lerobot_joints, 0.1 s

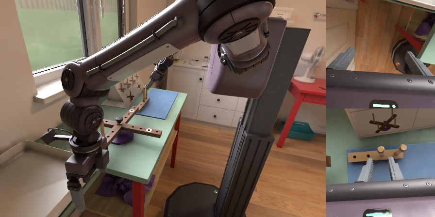R joints 93 84 -115 123 -46 -30 123, 459 -335 143, 50 -4 -87, -9 -100 0, 32. L joints -38 118 9 99 -55 16 116, 423 463 156, 0 0 -100, 0 -100 0, 110. Torso joints 770. Base. Camera 212 782 568, 11 -89 -45, -98 -16 7
{"right_j1.pos": 92.9, "right_j2.pos": 83.7, "right_j3.pos": -114.8, "right_j4.pos": 123.3, "right_j5.pos": -45.8, "right_j6.pos": -30.4, "right_j7.pos": 123.2, "right_grip.pos": 29, "left_j1.pos": -38.2, "left_j2.pos": 117.8, "left_j3.pos": 9.0, "left_j4.pos": 99.5, "left_j5.pos": -54.5, "left_j6.pos": 16.3, "left_j7.pos": 116.4, "left_grip.pos": 100, "t1.pos": 770.0, "forward.pos": 0.0, "left.pos": 0.0, "turn_left.pos": 0.0}

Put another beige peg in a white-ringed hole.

{"right_j1.pos": 95.9, "right_j2.pos": 79.2, "right_j3.pos": -122.7, "right_j4.pos": 118.4, "right_j5.pos": -39.5, "right_j6.pos": -29.7, "right_j7.pos": 121.9, "right_grip.pos": 29, "left_j1.pos": -38.0, "left_j2.pos": 117.8, "left_j3.pos": 8.9, "left_j4.pos": 99.5, "left_j5.pos": -54.6, "left_j6.pos": 16.3, "left_j7.pos": 116.3, "left_grip.pos": 100, "t1.pos": 769.2, "forward.pos": 0.0, "left.pos": 0.0, "turn_left.pos": 0.0}
